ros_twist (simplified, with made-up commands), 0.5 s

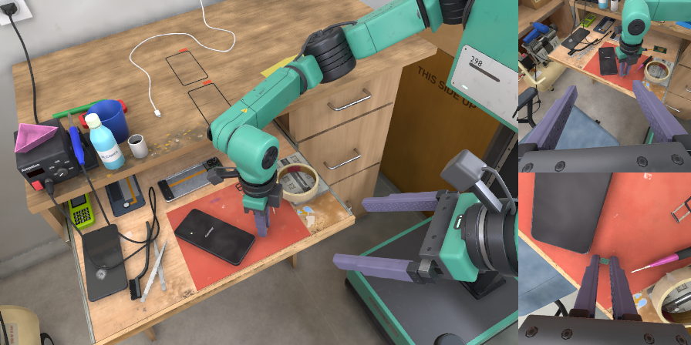R 527 -139 14, 0 -1 -100, -69 -72 0, 14. L 490 88 274, 40 -70 -59, -85 -52 5, 80. Camera 690 278 686, -25 -62 -75, -89 45 -8

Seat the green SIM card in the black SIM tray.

right_twist: {linear: {x: 0.002, y: 0.000, z: 0.002}, angular: {x: 0.00, y: 0.01, z: 0.11}}
right_gripper: {position: 0.014}
left_twist: {linear: {x: 0.000, y: 0.000, z: 0.000}, angular: {x: 0.00, y: 0.00, z: 0.00}}
left_gripper: {position: 0.080}
